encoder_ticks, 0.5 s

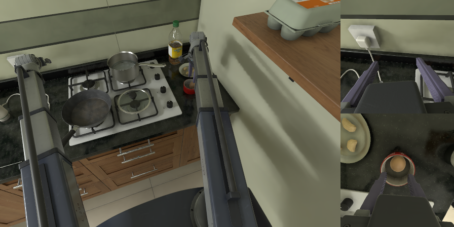R joints 19 130 168 0 -90 67, 712 -396 87, 0 0 -100, -100 -7 0, 44. L joints 12 144 196 0 -35 0, 967 366 189, 80 17 -57, 21 -98 0, 80. Torso joints 752. Camera 31 -25 778, 56 -20 -80, -33 -94 0
2263,130,168,2048,1024,2808,44,2186,144,196,2052,1654,2043,80,752

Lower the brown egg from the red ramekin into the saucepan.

2264,129,167,2049,1024,2808,44,2185,145,196,2051,1655,2044,80,741
